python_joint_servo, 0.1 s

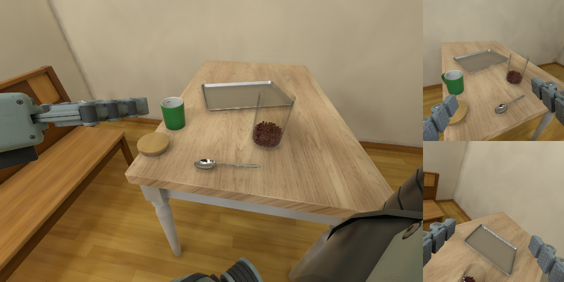R joints 87 105 -12 136 -86 88 32, 343 -389 472, 95 -18 -27, -12 -97 23, 116. L joints 47 32 -34 137 -112 62 28, 431 -75 244, 30 -91 -29, -88 -38 29, 116. Torso joints 235. Camera 138 -48 385, 63 -43 -64, -57 -82 0
right.servo_j([1.525, 1.835, -0.202, 2.374, -1.500, 1.535, 0.553])
right.gripper.move(0.116)
left.servo_j([0.825, 0.554, -0.601, 2.394, -1.948, 1.085, 0.485])
left.gripper.move(0.116)
torso.move(0.235)

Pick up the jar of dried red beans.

right.servo_j([1.527, 1.835, -0.204, 2.373, -1.499, 1.533, 0.552])
left.servo_j([0.810, 0.450, -0.728, 2.376, -2.115, 1.068, 0.485])
